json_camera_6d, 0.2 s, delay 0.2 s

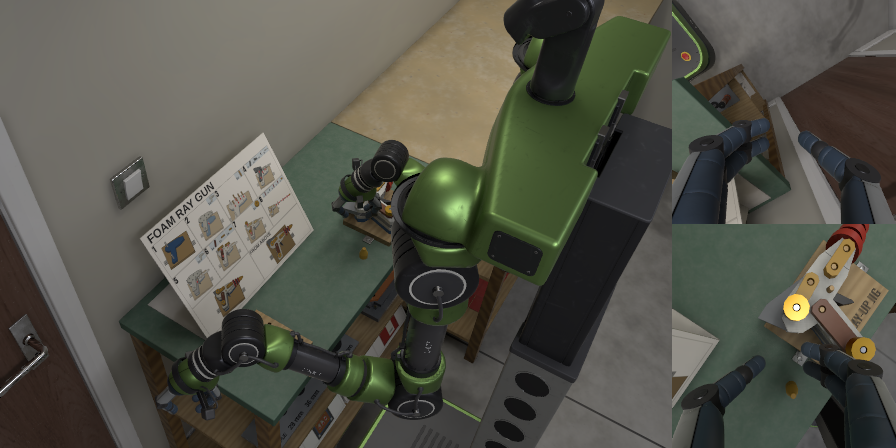R 53 -31 1657, 1 46 89, 99 -12 5, 39, tips 0 -29 146, 12 27 146, -12 28 147. L -284 343 1236, -28 63 72, -89 11 -45, 30, tips 0 24 146, 12 -24 146, -12 -23 146. Base. Camera 1281, 3 -68 -73
{"right": {"position": [0.053, -0.031, 1.657], "rotation": [-0.132, -0.881, 0.454, 0.991, -0.123, 0.051], "gripper": 0.039, "thumb": [0.000, -0.029, 0.146], "index": [0.012, 0.027, 0.146], "middle": [-0.012, 0.028, 0.147]}, "left": {"position": [-0.284, 0.343, 1.236], "rotation": [0.366, 0.766, -0.529, -0.886, 0.113, -0.450], "gripper": 0.030, "thumb": [0.000, 0.024, 0.146], "index": [0.012, -0.024, 0.146], "middle": [-0.012, -0.023, 0.146]}, "base": [0.000, 0.000, 0.000]}

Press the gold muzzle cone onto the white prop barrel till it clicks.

{"right": {"position": [0.069, 0.040, 1.638], "rotation": [-0.260, -0.947, 0.188, 0.965, -0.260, 0.023], "gripper": 0.027, "thumb": [0.000, -0.022, 0.145], "index": [0.012, 0.022, 0.146], "middle": [-0.012, 0.023, 0.146]}, "left": {"position": [-0.284, 0.342, 1.236], "rotation": [0.366, 0.766, -0.528, -0.886, 0.113, -0.449], "gripper": 0.030, "thumb": [0.000, 0.024, 0.146], "index": [0.012, -0.024, 0.147], "middle": [-0.012, -0.023, 0.146]}, "base": [0.000, 0.000, 0.000]}
